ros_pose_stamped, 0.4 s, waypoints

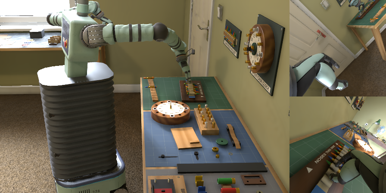R 585 -270 51, 27 -4 -96, -36 -93 -6, 13, tips 13 21 104, 13 57 105, 5 37 62. L 300 421 202, 0 1 -100, -94 34 0, 26, tips 13 -12 104, 13 -66 105, 5 -36 62. Base. Camera -285 -1783 753, 33 84 -42, 93 -37 -1
right_pose: {position: {x: 0.5850, y: -0.2698, z: 0.0514}, orientation: {x: -0.973, y: 0.186, z: -0.136, w: 0.006}}
right_gripper: {position: 0.0134}
right_thumb: {thumb_x: 0.0126, thumb_y: 0.0209, thumb_z: 0.1042}
right_index: {index_x: 0.0131, index_y: 0.0572, index_z: 0.1048}
right_middle: {middle_x: 0.0054, middle_y: 0.0366, middle_z: 0.0624}
left_pose: {position: {x: 0.3003, y: 0.4207, z: 0.2023}, orientation: {x: -0.575, y: 0.818, z: 0.002, w: 0.002}}
left_gripper: {position: 0.0265}
left_thumb: {thumb_x: 0.0126, thumb_y: -0.0122, thumb_z: 0.1044}
left_index: {index_x: 0.0130, index_y: -0.0661, index_z: 0.1053}
left_middle: {middle_x: 0.0053, middle_y: -0.0364, middle_z: 0.0620}
base: {forward: 0.0000, left: 0.0000, turn_left: 0.000}

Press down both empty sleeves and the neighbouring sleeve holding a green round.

right_pose: {position: {x: 0.5933, y: -0.2525, z: 0.0561}, orientation: {x: -0.973, y: 0.186, z: -0.136, w: 0.008}}
right_gripper: {position: 0.0139}
right_thumb: {thumb_x: 0.0126, thumb_y: 0.0210, thumb_z: 0.1042}
right_index: {index_x: 0.0122, index_y: 0.0577, index_z: 0.1051}
right_middle: {middle_x: 0.0054, middle_y: 0.0366, middle_z: 0.0625}
left_pose: {position: {x: 0.3010, y: 0.4204, z: 0.2023}, orientation: {x: -0.575, y: 0.818, z: 0.002, w: 0.003}}
left_gripper: {position: 0.0267}
left_thumb: {thumb_x: 0.0132, thumb_y: -0.0120, thumb_z: 0.1044}
left_index: {index_x: 0.0130, index_y: -0.0662, index_z: 0.1053}
left_middle: {middle_x: 0.0053, middle_y: -0.0365, middle_z: 0.0617}
base: {forward: -0.0001, left: 0.0002, turn_left: 0.000}
